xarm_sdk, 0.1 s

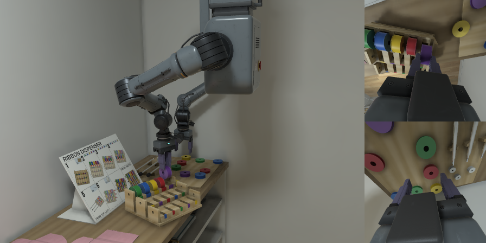R 368 -499 108, 7 -13 -99, 99 -11 8, 76. L 322 -72 156, -1 0 -100, -47 -88 1, 26. Base. Camera -230 1409 677, 29 -94 -20, -96 -29 -3
right.set_servo_cartesian([368.5, -498.8, 108.1, 175.3, 7.0, 83.0])
right.set_gripper_position(689)
left.set_servo_cartesian([322.1, -72.0, 155.7, 179.6, 0.1, -27.8])
left.set_gripper_position(232)
base.move(0.0, 0.0, 0.0)

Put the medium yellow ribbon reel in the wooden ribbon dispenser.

right.set_servo_cartesian([378.0, -542.6, 99.2, 176.7, 16.1, 85.8])
left.set_servo_cartesian([322.4, -71.3, 145.7, 179.6, 0.1, -27.7])
left.set_gripper_position(0)
base.move(0.0, 0.1, 0.0)
